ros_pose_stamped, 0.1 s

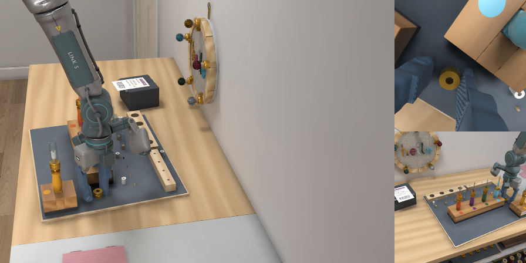R 516 64 21, 0 0 -100, 82 57 0, 34. Base. Camera 625 -999 822, 11 86 -51, 99 -10 4
pose: {position: {x: 0.5162, y: 0.0643, z: 0.0210}, orientation: {x: 0.462, y: 0.887, z: 0.001, w: 0.001}}
gripper: {position: 0.0340}
base: {forward: 0.0000, left: 0.0000, turn_left: 0.000}

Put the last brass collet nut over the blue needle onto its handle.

pose: {position: {x: 0.5171, y: 0.0643, z: 0.0198}, orientation: {x: 0.462, y: 0.887, z: 0.001, w: 0.001}}
gripper: {position: 0.0000}
base: {forward: 0.0002, left: 0.0001, turn_left: 0.000}
